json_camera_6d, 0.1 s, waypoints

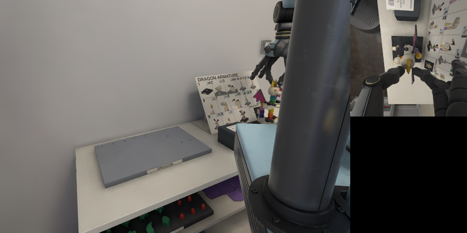R 461 -165 872, 3 93 36, -45 -31 84, 18, tips 0 -22 175, 30 111 168, 0 20 178, -30 113 166. Camera 409, -4 -94 -34
{"arm": {"position": [0.461, -0.165, 0.872], "rotation": [-0.895, 0.188, -0.405, -0.445, -0.308, 0.841], "gripper": 0.018, "thumb": [0.000, -0.022, 0.175], "index": [0.030, 0.111, 0.168], "middle": [0.000, 0.020, 0.178], "ring": [-0.030, 0.113, 0.166]}}

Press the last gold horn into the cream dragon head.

{"arm": {"position": [0.460, -0.176, 0.865], "rotation": [-0.895, 0.188, -0.405, -0.445, -0.308, 0.841], "gripper": 0.022, "thumb": [0.000, -0.025, 0.176], "index": [0.030, 0.121, 0.160], "middle": [0.000, 0.022, 0.179], "ring": [-0.030, 0.121, 0.159]}}
